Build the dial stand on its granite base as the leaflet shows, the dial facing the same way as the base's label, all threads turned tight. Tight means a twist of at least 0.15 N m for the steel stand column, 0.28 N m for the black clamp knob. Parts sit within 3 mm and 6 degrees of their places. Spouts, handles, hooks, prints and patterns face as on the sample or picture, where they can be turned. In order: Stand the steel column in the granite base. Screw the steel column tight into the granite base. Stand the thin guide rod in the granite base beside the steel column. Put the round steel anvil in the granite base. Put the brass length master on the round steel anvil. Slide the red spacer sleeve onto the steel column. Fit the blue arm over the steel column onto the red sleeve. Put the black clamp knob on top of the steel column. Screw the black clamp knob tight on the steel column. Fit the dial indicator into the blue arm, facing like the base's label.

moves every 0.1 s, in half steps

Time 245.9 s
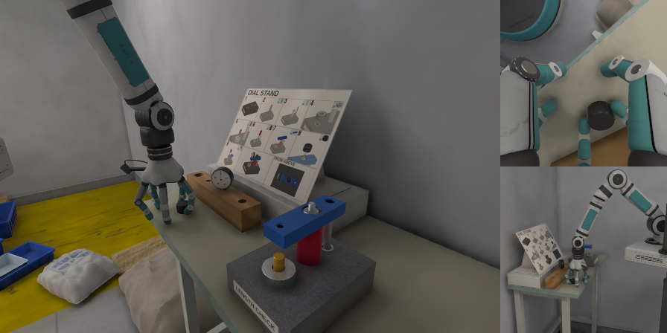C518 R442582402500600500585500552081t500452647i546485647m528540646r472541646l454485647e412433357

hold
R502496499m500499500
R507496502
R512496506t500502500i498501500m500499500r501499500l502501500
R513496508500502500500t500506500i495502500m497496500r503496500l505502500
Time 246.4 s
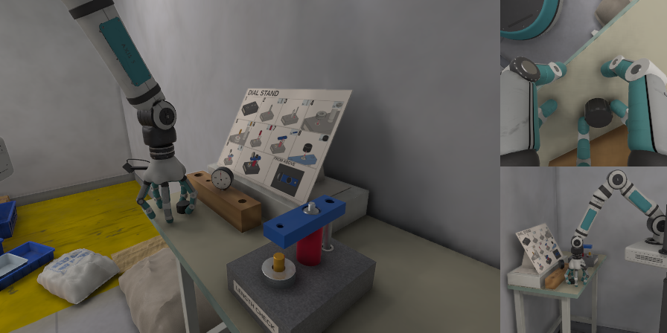C518 R444582403500600501585500552080t500453647i545485647m528539646r472539646l455485647e413433358

R515496507t500509500i492503500m495493500r505494500l509503500
R515496507t500511500i490503500m494491500r506492500l511503500
R515496507500502500500t500506500i495501500m497496500r502496500l505501500
R514496509t500506500i495501500m497496500r502496500l505502500
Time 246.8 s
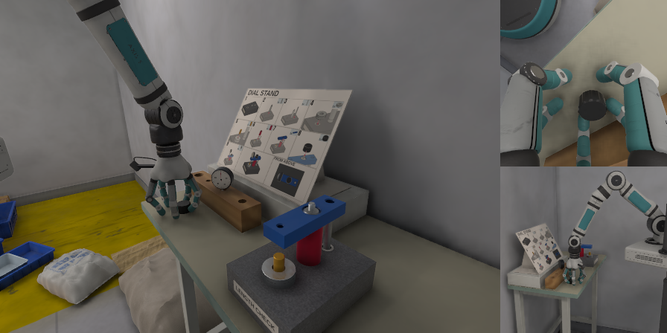C518 R448581405500600500586500551061t500464647i536488647m523532647r477532646l464488647e414434358

R514496509t500506500i495502500m497496500r502496500l505502500
R516496508500502500500r503497500l505502500
R515496507t500506500i495502500m497496500r503497500l505502500
R507496502t500506500i495501500m497496500r503497500l506502500
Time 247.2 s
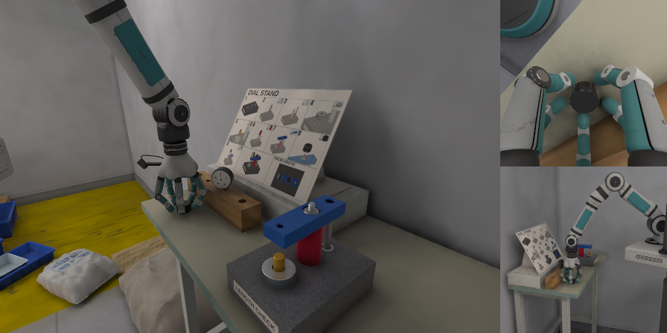C518 R451581407499600500587500550051t500470647i532490647m521528647r479529646l469490647e416436359

Rt500506500i495501500m497496500r502497500l505502500
Rt500506500i495501500m497496500r502496500l506502500
Rt500506500i495502500m497496500r502496500l506502500
Rt500506500i495502500m497496500r503497500l506502500
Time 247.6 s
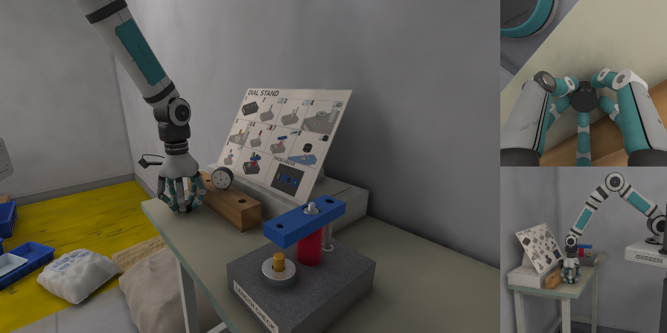C518 R451581408500600500586500550040t500477647i526491647m517523647r481525646l475492647e416436359

Rt500502499i495502500m497496500r503497500l503501499
Rt500500499i495502500m500500499r500501500l501500499
Rt500503499i498501499m498498499r500499500l504500499
Rt500509497i493502496m494493496r505493497l511503496
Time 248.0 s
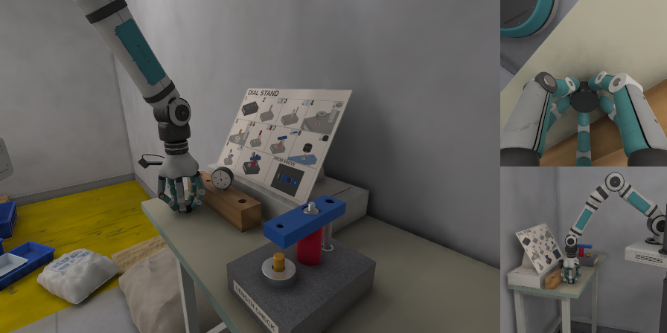C518 R451581408500600500587500550038t500477647i523493647m517523647r482525647l476493647e416436359

Rt500513494i487504492m490486493r509487493l518505492
Rt500515492i482505490m488482490r512484491l521506489
Rl520506489
hold
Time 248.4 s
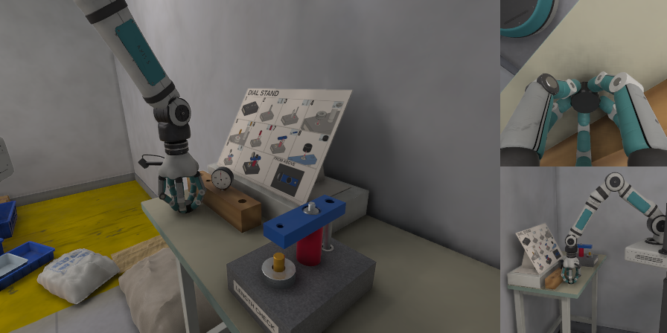C518 R451581408500600500587500550035t500480647i522493646m516523647r483523646l478493647e416436359

Rt500513493
R499494498i484506491
R499474498500498500500
R499450496502494499500
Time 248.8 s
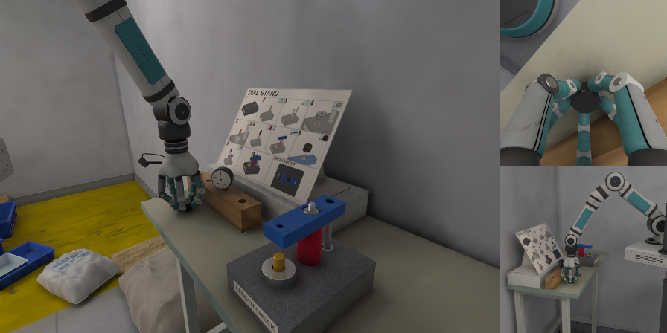C518 R451579408499600500586501551035t500480646i522493646m516523647r484523646l478493647e415435358

R504426492505478496500
R509414486507462492500
R519416476509454488500
R526426468509452486500
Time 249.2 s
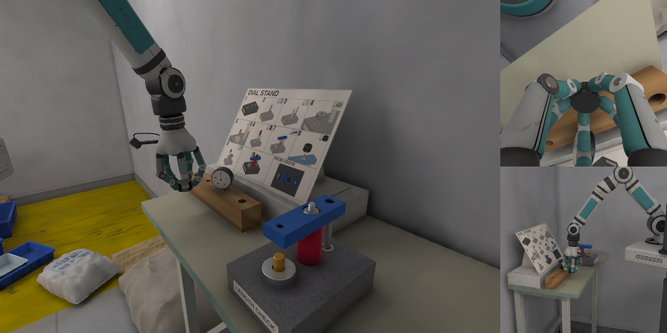C518 R454562405504600506571493570035t500480646i522493646m516523647r484523646l478493647e409424347

R534438462510452483500r510484491l519507489
R538448457509452481500
R542458452505450479500
R545464450502448476500
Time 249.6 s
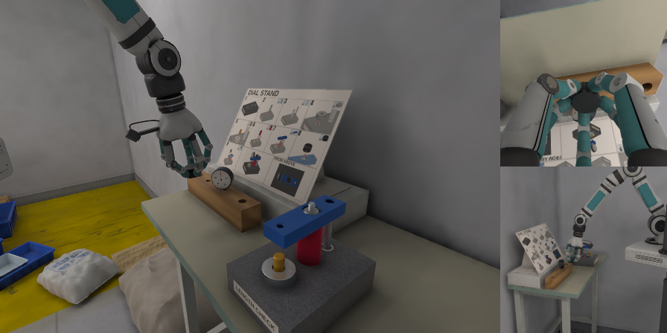C518 R463550396514598516538480590035t500480646i522493646m517523647r484523646l478494647e405416335

R546472448498448477500
R548478447493448478500
R549482449489446481500
R551484448484444482500
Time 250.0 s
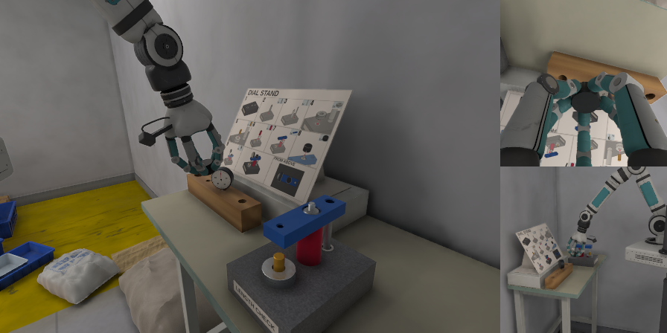C518 R474546386523595520496481598035t500480646i522493646m517523647r484523646l478494647e404414328

R551484448481444484500
R550484446481444484500
R550486446481444487500
R551486448481444487500
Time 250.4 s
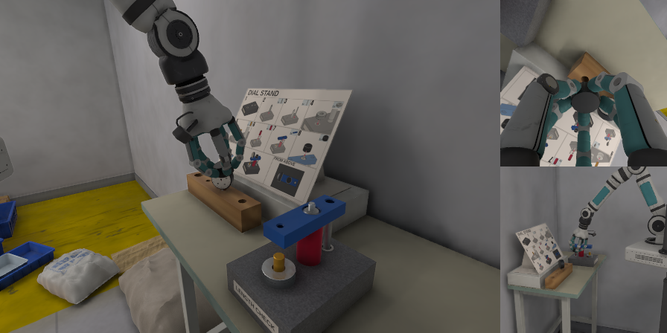C518 R486543374525595517454497589035t500480646i522493646m517523647r484523646l478494647e406413324

R551486448478444491500
R551484448478444494500
R551484448477446499500
R551486448476448505500t500513494i484507492r511484491l518507490
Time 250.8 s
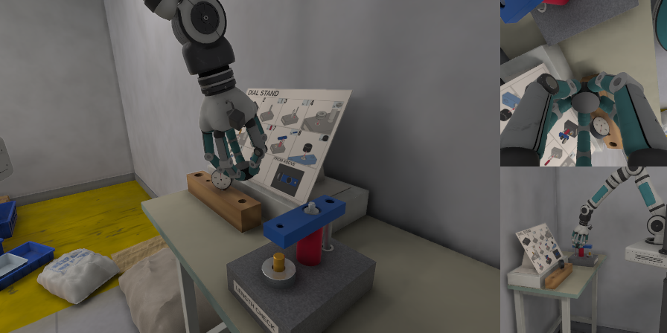C518 R496540365524596513425510565035t500480646i522493646m517523647r484523646l478494647e411415322

R552486446480448510500
R554486445482450513500
R556486444483454515500
R556488444486456515500
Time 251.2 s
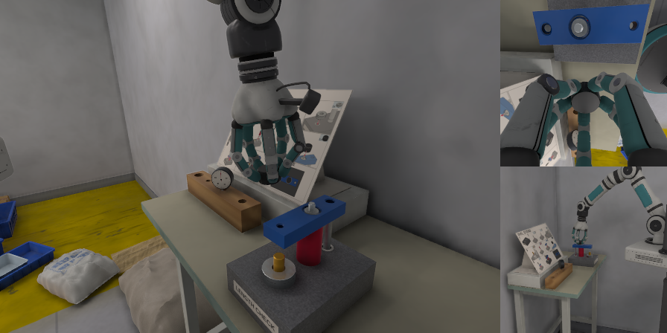C518 R508538353512599505405510530035t500480647i522493646m517523647r484523646l478494647e421420321

R557490443491460514500
R556492444495466514500
R544498455496474508500
R531504467498484504500
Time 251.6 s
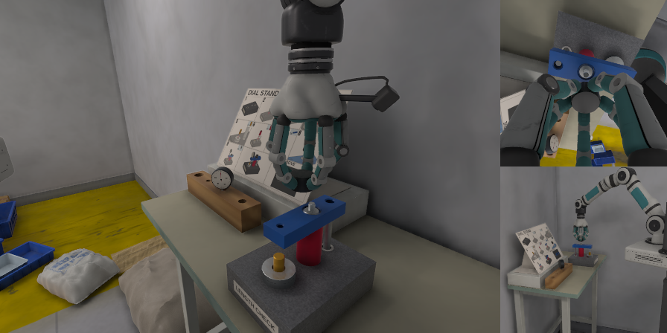C518 R521536340500600500400500500035t500480647i522493646m517523647r484523646l478494647e432427319

R514502482500492500500
hold
hold
R497498500
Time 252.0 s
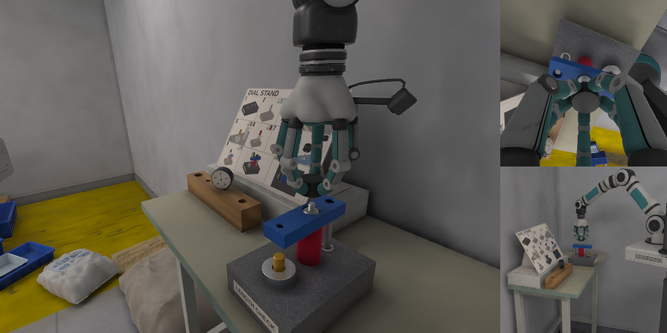C518 R523537338500600500400500496035t500480647i522493646m517523647r484523646l478494647e434429318

hold
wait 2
R496498498
hold
hold
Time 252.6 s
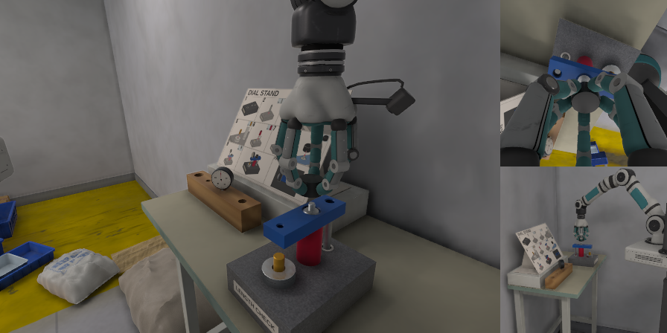C518 R523537338500600500400500496035t500480647i522493646m517523647r484523646l478494647e434428318

hold
R502512499
R504526499498500501500i484508491m487483490
R502526499
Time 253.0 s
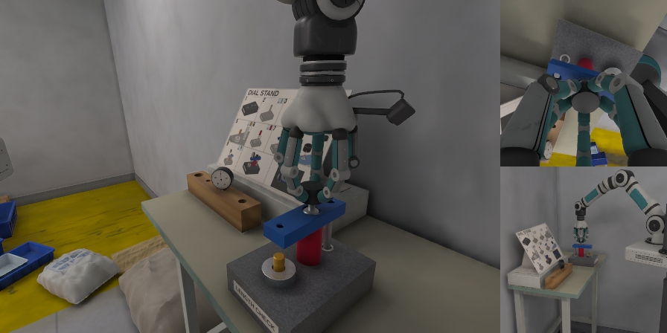C518 R524541338499600500400499496035t500480647i522494646m516523647r484524646l478494647e435430318

R499516498
R499510498
R497512500
R497510500
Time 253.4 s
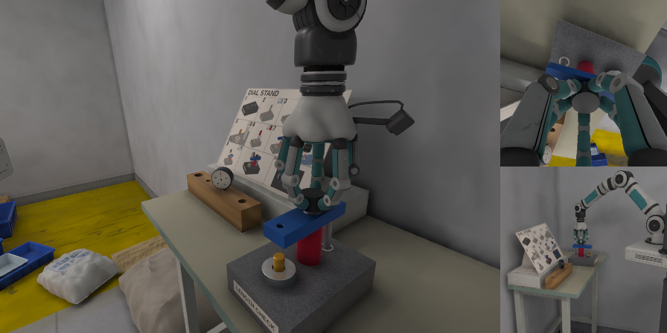C518 R524543338500600500400500496035t500480647i522494646m516523647r484523646l478494647e437431319

hold
hold
R498502497500532500500t500510495i487507493m489485492r509486493l515507492
R498500497500564500500t500509496i488506494m490486493r508487494l513507493
R498500497500584500500t500508496i490506495m491487493r507488494l512506494
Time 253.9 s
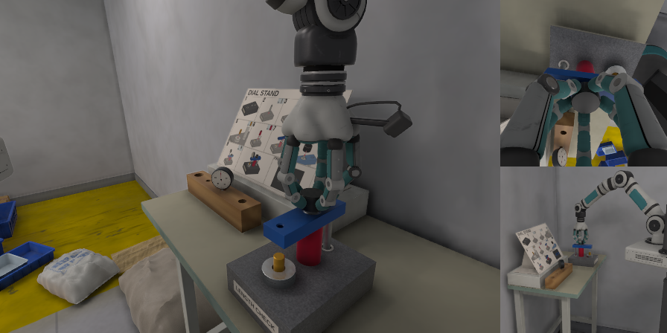C518 R524543338500600499402500519035t500480647i522493646m517523647r484524646l478494647e437431319

R496500495502596499500t500507497i491505496m491489494r506489495l511505495
R495500496502602499500
R495500496500604500500t500506497i492505495r506490495l510504495
R496502498500604500500i492505496m492490495r505490495
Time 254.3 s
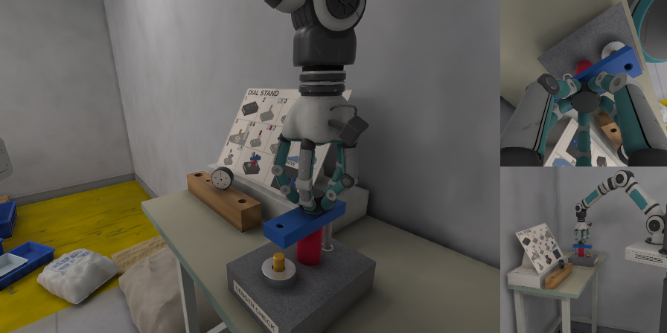C518 R523543337500600500441500581036t500480647i522493647m517523647r484524646l478494647e436431318

R494502499500604500500
R494500499500604500500
R494500499500604500500i492505496r505491496l509505495
R496500501500604500500
